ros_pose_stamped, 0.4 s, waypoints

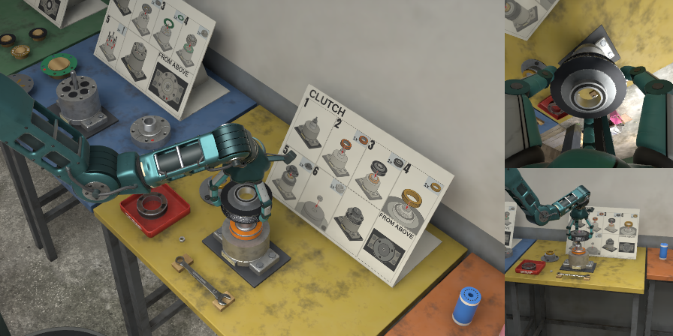R 572 43 1009, 0 0 -100, -53 -85 0, 106, tips 0 -61 153, 52 30 153, -54 31 153. Camera 443 -976 2177, 10 69 -72, 99 -14 0
pose: {position: {x: 0.5719, y: 0.0434, z: 1.0089}, orientation: {x: -0.961, y: 0.277, z: 0.001, w: 0.000}}
gripper: {position: 0.1059}
thumb: {thumb_x: 0.0000, thumb_y: -0.0612, thumb_z: 0.1526}
index: {index_x: 0.0524, index_y: 0.0303, index_z: 0.1526}
middle: {middle_x: -0.0536, middle_y: 0.0310, middle_z: 0.1525}

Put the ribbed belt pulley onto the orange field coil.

pose: {position: {x: 0.5698, y: 0.0431, z: 1.0028}, orientation: {x: -0.961, y: 0.277, z: 0.000, w: 0.001}}
gripper: {position: 0.0913}
thumb: {thumb_x: 0.0000, thumb_y: -0.0335, thumb_z: 0.1497}
index: {index_x: 0.0124, index_y: 0.0113, index_z: 0.1447}
middle: {middle_x: -0.0116, middle_y: 0.0130, middle_z: 0.1445}
